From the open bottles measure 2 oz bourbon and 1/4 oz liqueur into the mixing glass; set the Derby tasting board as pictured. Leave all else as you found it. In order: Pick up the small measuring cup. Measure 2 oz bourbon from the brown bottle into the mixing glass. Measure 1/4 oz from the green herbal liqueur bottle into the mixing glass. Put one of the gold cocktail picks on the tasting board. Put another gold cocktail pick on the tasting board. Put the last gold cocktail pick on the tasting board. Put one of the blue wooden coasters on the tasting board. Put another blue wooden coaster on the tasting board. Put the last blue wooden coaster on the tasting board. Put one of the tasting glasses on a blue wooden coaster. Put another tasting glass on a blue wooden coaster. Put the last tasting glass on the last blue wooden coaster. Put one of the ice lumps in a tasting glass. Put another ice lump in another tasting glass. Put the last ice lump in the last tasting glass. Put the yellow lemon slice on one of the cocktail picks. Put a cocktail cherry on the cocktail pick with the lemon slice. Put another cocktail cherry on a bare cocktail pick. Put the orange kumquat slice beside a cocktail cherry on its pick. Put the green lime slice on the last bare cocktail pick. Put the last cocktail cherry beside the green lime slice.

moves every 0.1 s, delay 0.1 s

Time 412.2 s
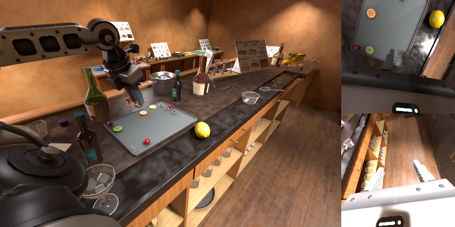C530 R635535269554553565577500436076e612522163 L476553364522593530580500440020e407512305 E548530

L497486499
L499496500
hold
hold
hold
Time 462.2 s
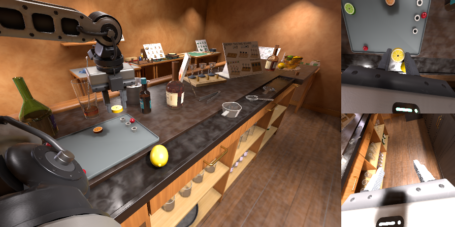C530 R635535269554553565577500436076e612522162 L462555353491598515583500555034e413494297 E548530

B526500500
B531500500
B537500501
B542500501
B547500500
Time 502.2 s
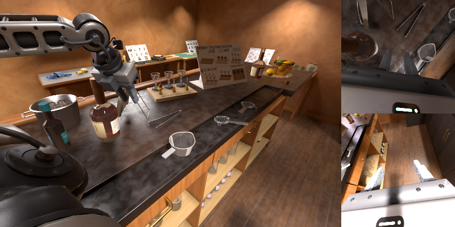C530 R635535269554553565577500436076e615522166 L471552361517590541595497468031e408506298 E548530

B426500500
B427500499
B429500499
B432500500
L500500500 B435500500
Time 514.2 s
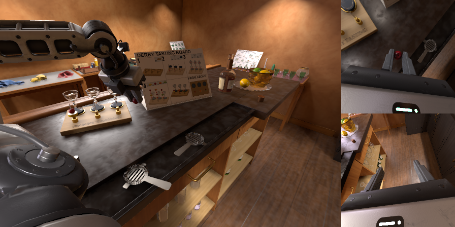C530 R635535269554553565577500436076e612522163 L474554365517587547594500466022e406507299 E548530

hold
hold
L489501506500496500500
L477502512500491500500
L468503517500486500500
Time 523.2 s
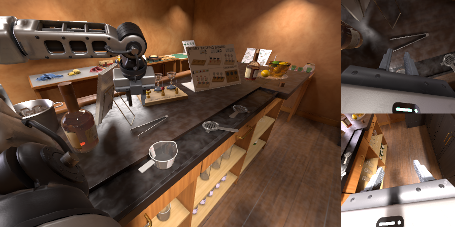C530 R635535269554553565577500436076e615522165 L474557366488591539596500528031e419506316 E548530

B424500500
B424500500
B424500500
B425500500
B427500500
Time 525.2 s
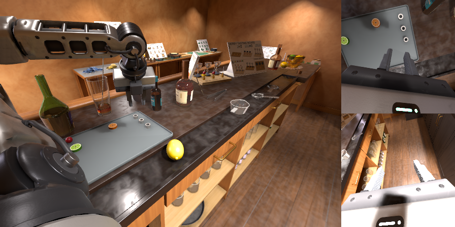C530 R635535269554553565577500436076e613522164 L474557366488591539596500528031e417506314 E548530

B487500500
B492500500
hold
hold
hold
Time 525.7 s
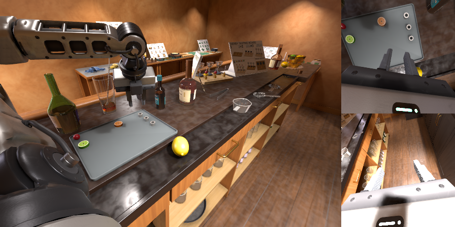C530 R635535269554553565577500436076e612522163 L474557366489591539596500528031e416506314 E548530

hold
hold
L492507506500500500512
L483514513499501500500
L475520519498502499500
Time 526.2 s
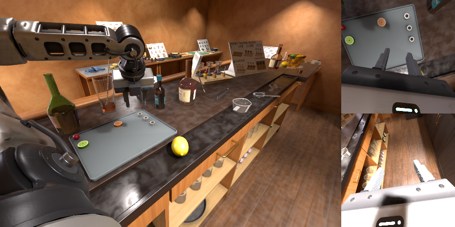C530 R635535269554553565577500436076e612522163 L472559368488591539596500528043e415507313 E548530

L470524522498502499500
L467527525498502500500
L467527525498502500500
L468527525498502499500
L468526524498502499500
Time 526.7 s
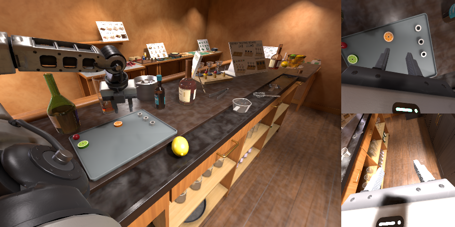C530 R635535269554553565577500436076e612522163 L456573380491593535597500524043e412508310 E548530

L473522520
L480516515499501500500
L489508508
hold
hold
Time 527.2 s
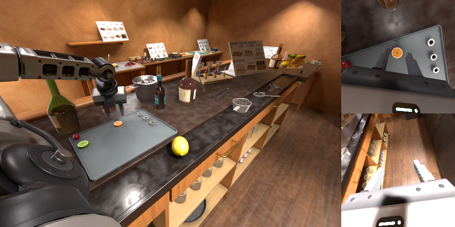C530 R635535269554553565577500436076e612522163 L445581388493594533598500522043e411512311 E548530

L501500500
L501502500
L501508500
L501515500
L501519500
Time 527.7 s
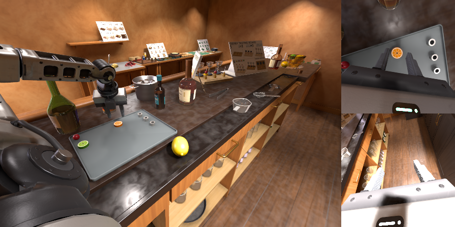C530 R635535269554553565577500436076e612522163 L445583388493594533598500522043e411512312 E548530

L501519500501500500500
L500517500
L500515500
L500509500
L500503500
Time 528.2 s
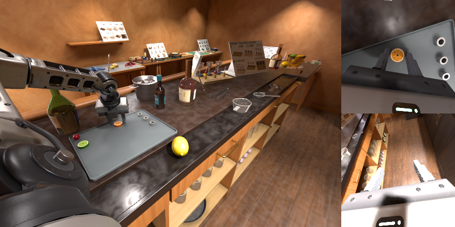C530 R635535269554553565577500436076e612522163 L445593388492594534598500522043e412514314 E548530

L500500500500500500497
L500500500500500500496
hold
L500500500500500500497
hold
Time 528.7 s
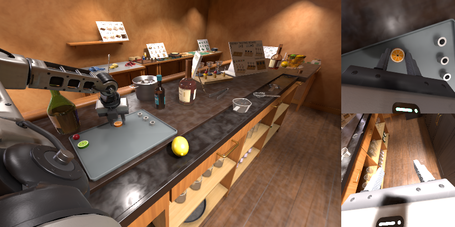C530 R635535269554553565577500436076e612522163 L445593388492594534598500522036e412514314 E548530

L500500500500500500497
hold
hold
hold
hold
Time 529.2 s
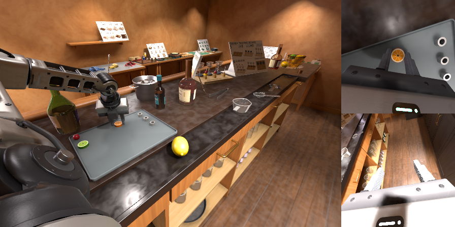C530 R635535269554553565577500436076e612522163 L445593388492594534598500522033e412514314 E548530

hold
hold
hold
hold
L500493500
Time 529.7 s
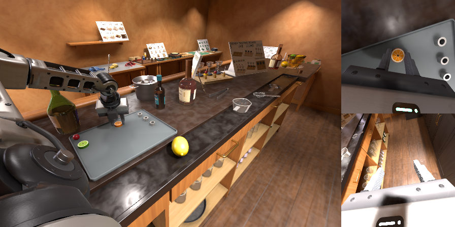C530 R635535269554553565577500436076e612522163 L445593388492594534598500522033e412514314 E548530

L501486499
L504482493
L509480486500499500500
L516475476499498500500
L521470469499498500500
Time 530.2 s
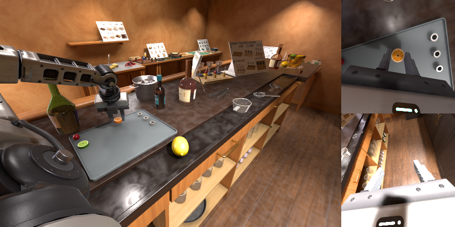C530 R635535269554553565577500436076e612522163 L448584384492594534597500523033e412511311 E548530

L523468465500498500500
L523467465500497500500e497489486
L523468465499497500500e497492489
L522469466499497500500
L519473470
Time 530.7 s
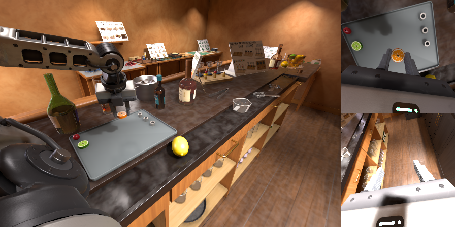C530 R635535269554553565577500436076e612522163 L460567366490594533596500527033e410504304 E548530

L515479477
L509489488500499500500
hold
hold
L500500500
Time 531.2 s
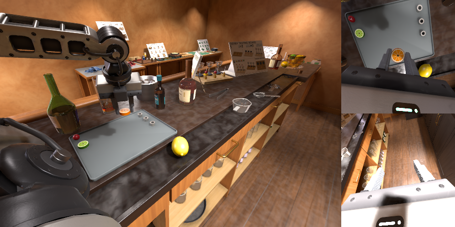C530 R635535269554553565577500436076e612522163 L466560358489594533596500529033e410501302 E548530

hold
B503500500
B508500500
B513500500
B518500500
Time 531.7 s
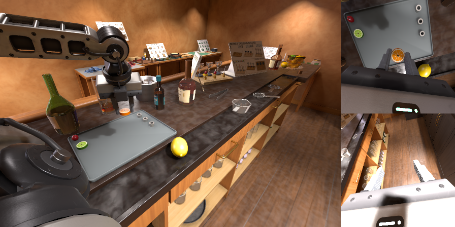C530 R635535269554553565577500436076e612522162 L466560358490594533596500529033e410501301 E548530

B524500500
B529500499
B534500499
B538500500
B543500500
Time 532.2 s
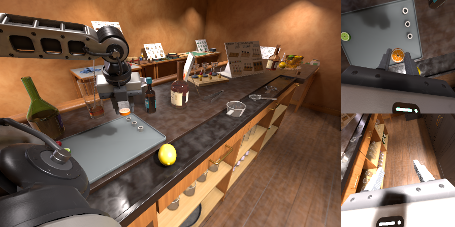C530 R635535269554553565577500436076e611522161 L466560358490594533596500529033e409501300 E548530

B548500499
B552500499
B555500499
B559500500
B562500500
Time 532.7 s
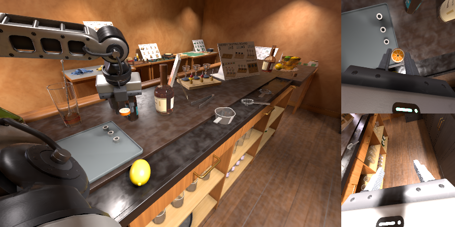C530 R635535269554553565577500436076e610522161 L466560358490594533596500529033e408501300 E548530

B565500499
B568500499
B571500499
B572500499
B573500499
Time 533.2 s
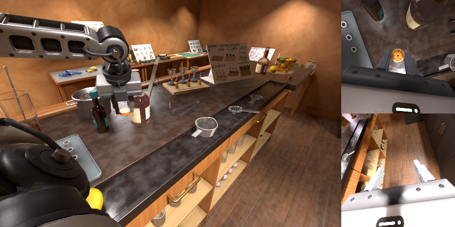C530 R635535269554553565577500436076e609522160 L466560358490594533596500529033e408501299 E548530

B575500499
B576500499
B576500499
B576500499
B576500499
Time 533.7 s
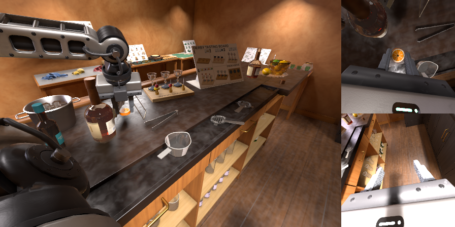C530 R635535269554553565577500436076e609522160 L466560358489594533596500529033e407501299 E548530

B575500499
B573500499
B572500500
B570500500
B568500499
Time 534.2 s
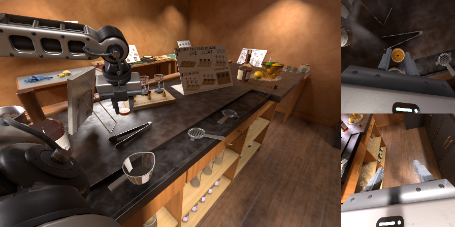C530 R635535269554553565577500436076e609522160 L466560358490594533596500529033e408501299 E548530

B566500499
B563500499
B559500499
B555500499
B552500500
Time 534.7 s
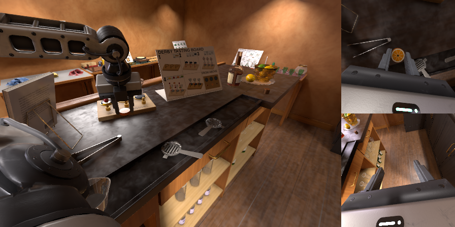C530 R635535269554553565577500436076e610522161 L466560358489594533596500529033e408501300 E548530

B548500500
B543499499
B538499499
B534500500
B529501500
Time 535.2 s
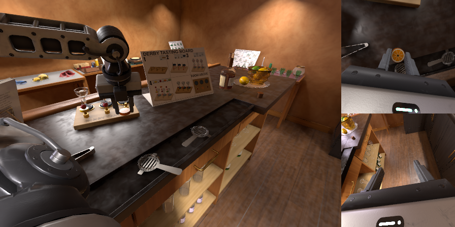C530 R635535269554553565577500436076e611522162 L466560358489594533596500529033e409501301 E548530

B524500500
B518500500
B513500500
B508500500
hold
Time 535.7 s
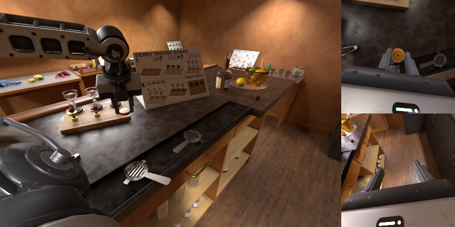C530 R635535269554553565577500436076e612522162 L466560358489594533596500529033e410501301 E548530

hold
hold
hold
hold
L490500508500499500500
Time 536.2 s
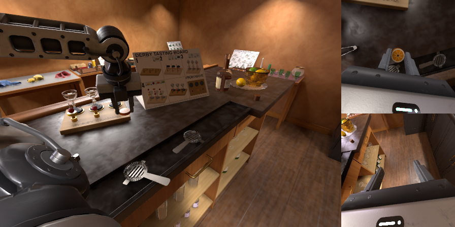C530 R635535269554553565577500436076e612522163 L466560358490594533596500529033e410501302 E548530

L478500517500498500500
L466500526500497500500
L461500531500497500500
L458500533500497500500
L458500533500497500500
